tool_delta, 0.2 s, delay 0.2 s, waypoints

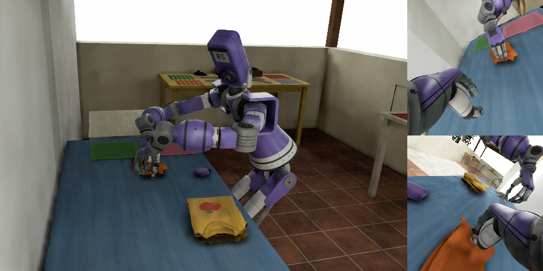R -196 705 1575, 5 99 -11, 40 -12 -91, 2, tips 14 42 122, 19 58 125, 3 58 126, -13 51 122. L -187 617 1316, 0 100 0, 74 0 -67, 30, tips 15 -24 124, 21 -69 126, 4 -70 125, -13 -70 122. Base. Camera 1560, 1 32 95, 100 -5 0

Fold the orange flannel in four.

R500487487492500500498t505524488i501481492m501489495r500501500 L500500500500500500501t500501501i500500500m500501500r500500500 B500500500
